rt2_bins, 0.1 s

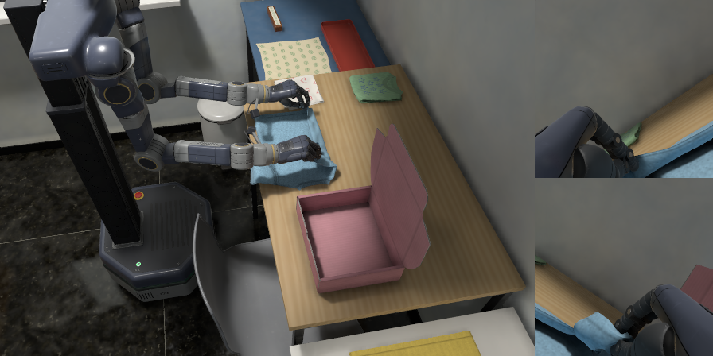R 610 -293 922, 70 5 -72, 72 0 70, 0, tips 15 38 125, 24 50 125, 7 51 127, -10 43 56, -22 42 51. L 632 -57 907, 70 -5 -72, -72 0 -70, 0, tips 13 -48 122, 22 -41 122, 6 -53 127, -10 -43 56, -22 -42 51. Base. Camera 318 -1222 1996, 10 62 -78, 99 -17 -1

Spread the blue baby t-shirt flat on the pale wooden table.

0 124 128 124 128 128 128 253 128 128 128 128 128 128 128 128 128 128 128 128 128 128 128 125 128 126 128 128 128 254 128 128 128 128 128 128 128 128 128 128 128 128 128 128 128 128 128 128
